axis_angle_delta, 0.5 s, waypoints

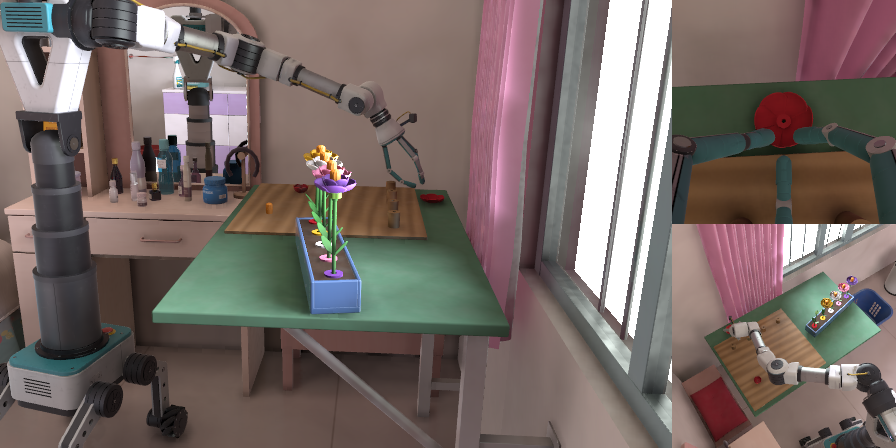R 475 -895 844, 10 -54 -84, -93 26 -27, 21, tips 0 -17 199, 15 8 199, -15 8 200. Base. Camera -1363 -1177 1253, 92 27 -28, 28 -96 2

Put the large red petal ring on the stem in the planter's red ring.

position: -0.1 0.1 0.0; thumb: 0.0 0.1 0.0; index: 0.0 0.0 0.0; middle: -0.1 0.0 0.0
base: -5.2 -4.1 2.3
